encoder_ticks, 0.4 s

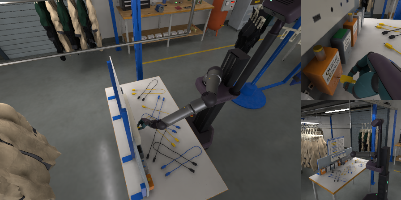R joints -45 83 -47 63 -7 37 147, 739 103 57, 62 -1 -79, -1 -100 0, 3, tips 16 36 125, 15 63 126, 6 45 64, -10 42 57, -21 41 52. Torso joints 763. Base. Camera 863 679 1087, -23 -61 -76, -94 34 1
1535,2991,1509,2761,1966,2466,3726,3,16,36,125,15,63,126,6,45,64,-10,42,57,-21,41,52,763,0,0,2048

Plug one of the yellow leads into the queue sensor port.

1538,2993,1509,2755,1967,2467,3725,0,18,46,122,17,52,123,6,45,64,-10,42,56,-22,41,52,763,0,0,2048
